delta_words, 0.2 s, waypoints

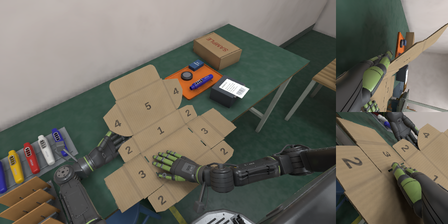R 5 735 282, -22 96 15, -82 -27 50, 31, tips 55 104 74, 26 144 96, 4 156 99, -18 146 96, -39 123 85. L -170 583 368, 91 -38 20, -6 -57 -82, 15, tips 55 -104 74, 26 -142 99, 3 -126 121, -15 -123 116, -39 -123 85. Base. Camera 1445, -2 77 64, 100 3 0

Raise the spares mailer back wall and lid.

R right 2 down 8 near 1 tipnear 1 tipright 2 close 2t500500500i503499498m501495506r501498501l500500501 L right 13 near 14 tipaway 5 cw 4 tipleft 8 close 2t501500501i501499498m498503502r499500499l500500500
